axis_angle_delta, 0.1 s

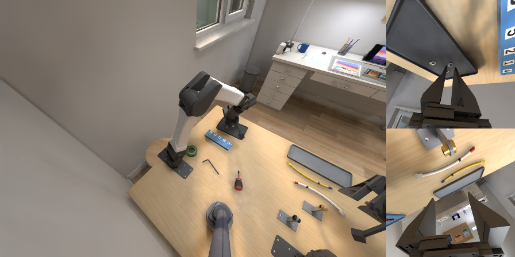R 319 -328 123, 61 19 -77, 6 95 29, 75. L 426 205 22, 30 33 -90, -74 67 0, 17. Camera -101 48 639, 48 39 -78, 63 -78 0

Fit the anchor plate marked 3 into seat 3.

left position: 0.0 -0.1 -0.4; rotation: 0.15 0.78 -0.61 0.2
